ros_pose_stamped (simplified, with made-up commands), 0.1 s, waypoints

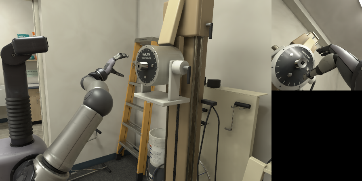R 513 160 1500, 99 1 -13, 13 -3 99, 81, tips 13 -10 103, 18 87 105, 4 89 105, -10 88 102. Camera 45 -681 1556, 53 83 -18, 84 -54 1
pose: {position: {x: 0.5133, y: 0.1605, z: 1.5003}, orientation: {x: 0.538, y: 0.527, z: 0.473, w: 0.457}}
gripper: {position: 0.0806}
thumb: {thumb_x: 0.0125, thumb_y: -0.0099, thumb_z: 0.1033}
index: {index_x: 0.0179, index_y: 0.0874, index_z: 0.1048}
middle: {middle_x: 0.0037, middle_y: 0.0893, middle_z: 0.1053}
ring: {ring_x: -0.0105, ring_y: 0.0878, ring_z: 0.1020}

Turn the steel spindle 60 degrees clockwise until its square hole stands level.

pose: {position: {x: 0.5107, y: 0.1618, z: 1.4999}, orientation: {x: 0.537, y: 0.527, z: 0.471, w: 0.460}}
thumb: {thumb_x: 0.0126, thumb_y: -0.0098, thumb_z: 0.1034}
index: {index_x: 0.0179, index_y: 0.0891, index_z: 0.1046}
middle: {middle_x: 0.0038, middle_y: 0.0892, middle_z: 0.1052}
ring: {ring_x: -0.0104, ring_y: 0.0892, ring_z: 0.1022}
